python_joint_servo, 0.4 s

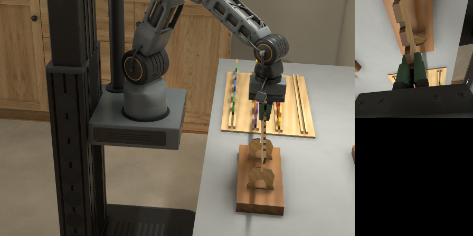R joints 34 17 102 0 62 58, 423 -244 178, 0 0 -100, -100 3 0, 6. Torso joints 397. Base. Camera 299 -1675 888, -7 89 -46, 100 9 2
arm.servo_j([0.591, 0.293, 1.778, -0.002, 1.075, 1.014])
arm.gripper.move(0.006)
torso.move(0.397)
base.move(0.000, 0.000, 0.000)

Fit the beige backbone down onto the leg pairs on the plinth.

arm.servo_j([0.674, 0.366, 1.682, -0.001, 1.090, 0.929])
arm.gripper.move(0.000)
